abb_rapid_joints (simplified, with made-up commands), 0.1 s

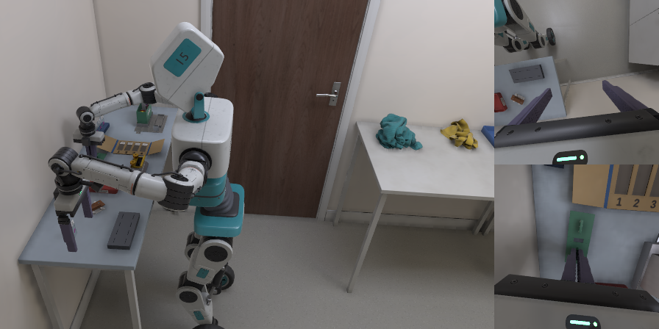R joints 84 28 -94 63 88 -81 -51, 584 -210 24, 0 0 -100, -100 6 0, 5. L joints 5 118 8 95 120 -99 8, 351 488 313, 0 0 -100, -1 100 0, 128. Torso joints 379. Base. Camera -109 1358 1262, -2 -80 -60, -100 -4 7
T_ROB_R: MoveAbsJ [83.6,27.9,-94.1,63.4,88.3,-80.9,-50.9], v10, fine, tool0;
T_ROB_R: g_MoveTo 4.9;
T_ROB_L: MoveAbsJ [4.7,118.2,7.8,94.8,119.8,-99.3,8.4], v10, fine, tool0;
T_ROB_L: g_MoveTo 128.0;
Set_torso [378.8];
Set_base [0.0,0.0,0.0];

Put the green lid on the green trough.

T_ROB_R: MoveAbsJ [83.9,28.1,-93.9,63.7,88.4,-81.4,-50.8], v20, fine, tool0;
T_ROB_R: g_MoveTo 0.0;
T_ROB_L: MoveAbsJ [4.8,118.2,7.8,94.8,119.8,-99.3,8.4], v10, fine, tool0;
Set_base [0.1,0.0,0.0];
